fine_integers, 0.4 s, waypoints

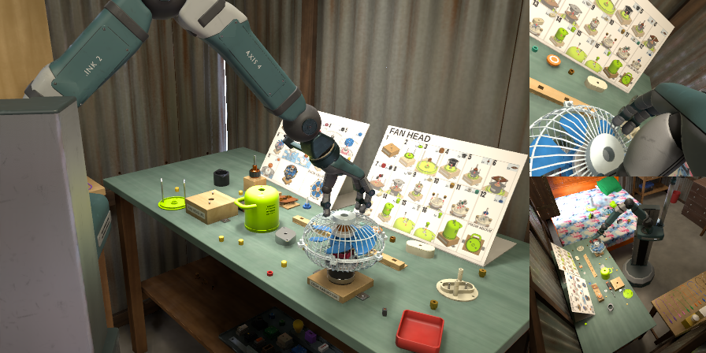R 216 -587 194, 1 0 -100, 23 -97 1, 66, tips 15 6 125, 21 87 126, 4 87 125. Base. Camera -730 -296 615, 94 -11 -33, -12 -99 0
21580,-58742,19405,31169,3553,92,6611,1484,621,12465,2148,8717,12557,382,8746,12543,0,0,0

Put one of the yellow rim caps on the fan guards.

21577,-58774,19842,31187,3562,99,6592,1486,655,12467,2143,8810,12554,388,8837,12535,-28,0,-3
